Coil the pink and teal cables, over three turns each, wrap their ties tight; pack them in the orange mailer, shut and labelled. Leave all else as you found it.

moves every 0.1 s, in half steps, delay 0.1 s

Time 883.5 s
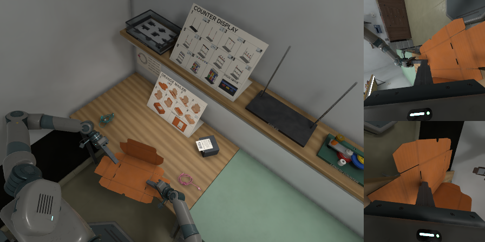C555 R486866385436556553456417535000e549803271 L442831400563557448456582536000e316779428

L589432598e594502543
L589448608e603502541
L581464617
L560482629
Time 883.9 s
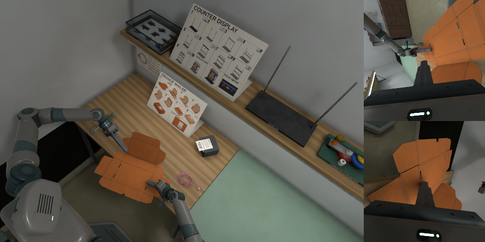C555 R486866385436556553457417535000e549803271 L456820416563557447456582536000e330779434

L528494633
L466498600
R500510497 L415496554
L414496516
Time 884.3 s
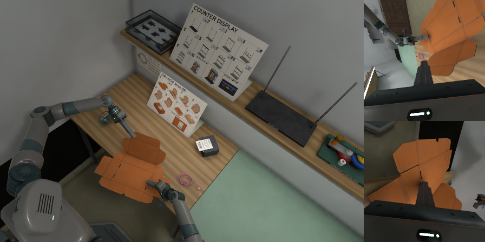C555 R486866385436556552457417535000e549803271 L462818438563557447456582536000e343780438

L448496502
hold
hold
R502510496 L502500499
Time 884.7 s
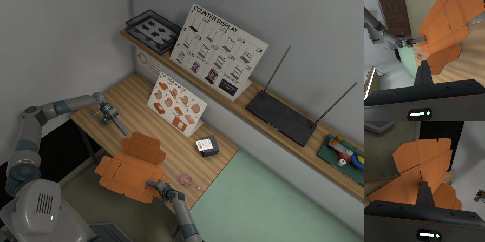C555 R486866385436556553456417535000e549803271 L451817440563557448456582537000e334778436

hold
hold
hold
L500500500
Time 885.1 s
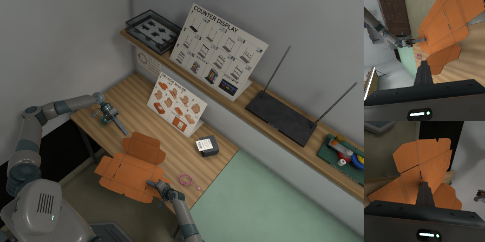C555 R486866385436556553457417535000e549803271 L451817440563557448456582536000e334778436

hold
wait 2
L482498506474478522540
L463500514446456545500e487476503
L445510527426440561500e481472502
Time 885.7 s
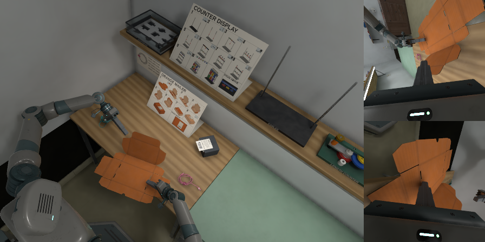C555 R486866385436556553457417535000e549803271 L451817441563557447453582533013e333778436

L437524534419434566500
L437540539419434568500
L440550540422434569500
L448562538422434569500
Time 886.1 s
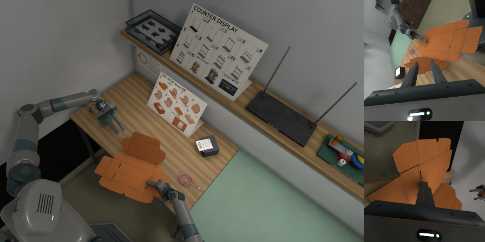C555 R486866385436556553457417535000e549803271 L441821446562556445423559475040e329774435

L457568533422434569500
L474570528423432567500e523508507
L486566521424434569500
L504558512424434569500
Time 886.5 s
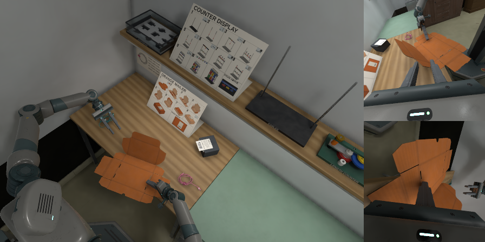C555 R486866385436556553457417535000e549803271 L433832453561555443430504429040e331775436

L517550499429438565500
L540550476452454545500
L556554454476476524500
L564556440
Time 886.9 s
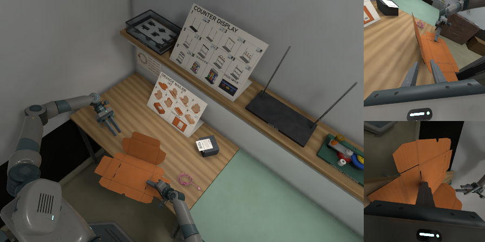C555 R486866385436556553457417535000e549803271 L435842454561554442467451419040e336777437

L566554438e536530500
L558552445
L555544450
L540536461
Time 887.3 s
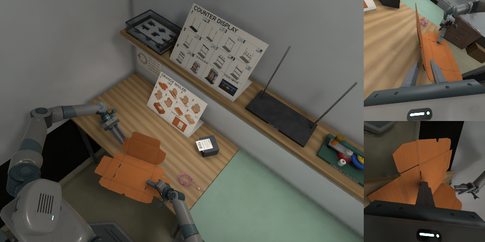C555 R486866385436556553457417535000e549803271 L446852444561554442471447420040e341783436

L529524469
L515514483
L508504491
hold
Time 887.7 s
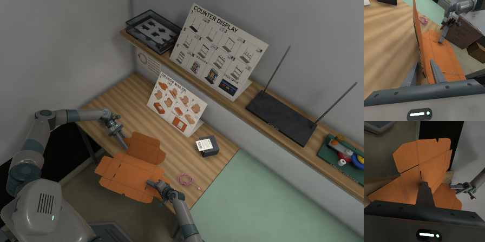C555 R486866385436556553457417535000e549803271 L451857438561554442471447420040e344786436

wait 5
L502498499
hold
hold
L502498499500500500494
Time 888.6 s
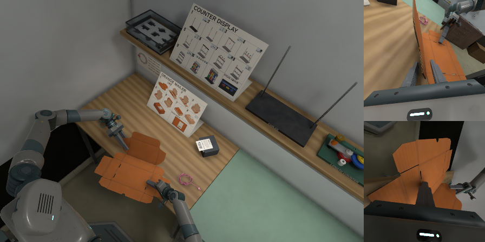C555 R486866385436556553457417535000e549803271 L452857438561554442472447420040e344786436

hold
L502498499500500500494
hold
L499500498500500500494
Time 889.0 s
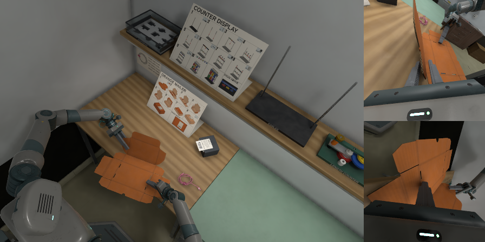C555 R486866385436556553457417535000e549803271 L452857438561554442471447420028e345786436

hold
L499500498500500500494
hold
L502498499500500500494
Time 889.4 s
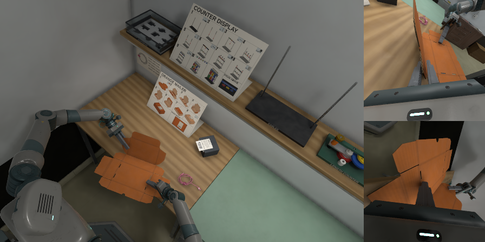C555 R486866385436556553457417535000e549803271 L452857438561554442471447420016e345786436

hold
L502498499500500500497
hold
L500498497500500500497
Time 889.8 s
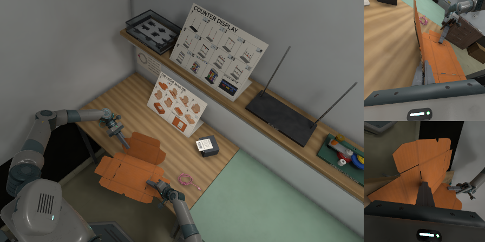C555 R486866385436556553457417535000e549803271 L452857438561554442471447420004e345786436

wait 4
L500498497500500500504
L506498501503502500500
L514496505504508499500
L527494512509514498500
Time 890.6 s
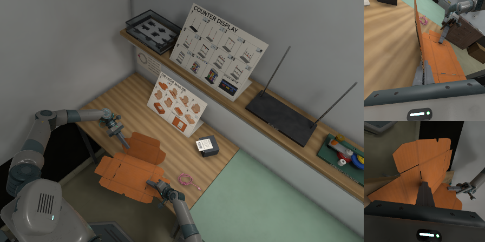C555 R486866385436556553457417535000e549803271 L452857438561554442471447420002e345786436

L540494519512520496500
L551496523514526495500
L558496523517530492500
L563496522518530491500
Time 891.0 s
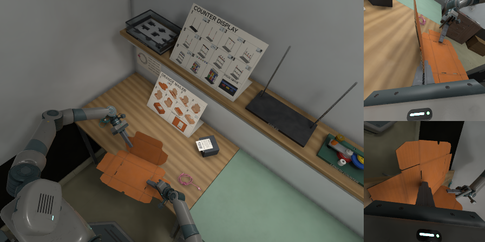C555 R487866385436556553457417536000e549803271 L458857441556556439462452421002e355787437

R496512495 L563496519518530491500
L555496515515526491500
R495510496 L546496510512522493500
L532498505508516494500
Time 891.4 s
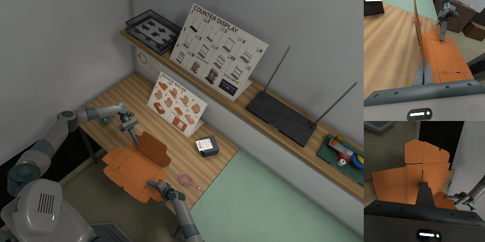C555 R487866385437556553457417536000e549803270 L469856445547559435445462425002e374787437

L517498502
hold
hold
hold
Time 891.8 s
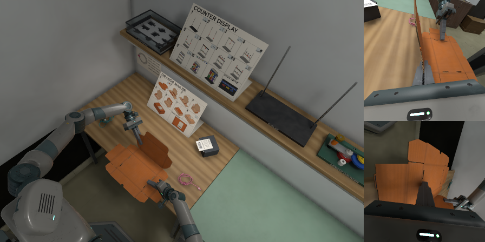C555 R487866385437556553457417536000e549803271 L473856445544560433439466428002e383787436

hold
R494510495
hold
L498498497
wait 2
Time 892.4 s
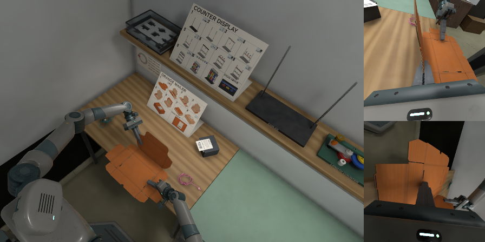C555 R487866385437556553457417536000e549803271 L473856445544560434439466428002e382787436

hold
R494496495
R492486496496500495520
R491480502488500481500
R494486505479504463500 L499498498
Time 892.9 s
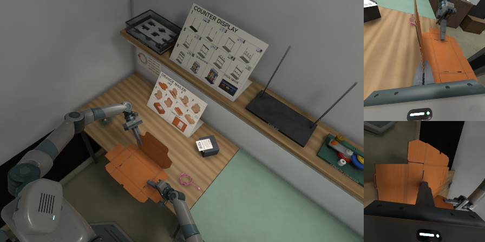C555 R486865386437556553456417536008e550802271 L473856445544560434439466428002e382787437

R496490508473504452500
R492486516471506447535
R483490524464508434500
R480500526459510421521
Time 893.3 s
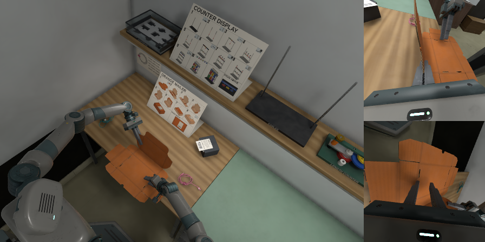C555 R485862388453576545440435547049e554789284 L473856445544560433439466428002e382787436

R470504536458512416500
R468516537459512415500e370488718
R471524528468510433500e372530658
R479530512481504459500e410550583
